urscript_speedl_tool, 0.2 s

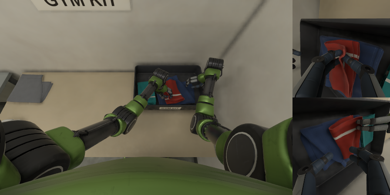R 317 766 467, -53 85 6, -84 -53 9, 40, tips 0 -29 145, 12 28 147, -12 28 147. L 170 826 413, 63 78 -7, -78 62 -12, 0, tips 0 10 146, 12 -6 148, -12 -5 147. Base. Head 0 64. Camera 918, 0 90 44, 100 0 0

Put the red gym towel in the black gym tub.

speedl(in_tool([0.000, 0.000, 0.000, 0.00, 0.00, 0.00]), a=5) # right
rq_move(174) # right
set_thumb([0.000, 0.000, 0.000]) # right
set_index([0.000, 0.000, 0.000]) # right
set_middle([0.000, 0.000, 0.000]) # right
speedl(in_tool([0.017, -0.001, 0.006, 0.01, -0.01, -0.02]), a=5) # left
rq_move(255) # left
set_thumb([0.000, 0.000, 0.000]) # left
set_index([0.000, 0.000, 0.000]) # left
set_middle([0.000, 0.000, 0.000]) # left
set_base([0.000, 0.000, 0.00])
set_head([0.00, 0.00])
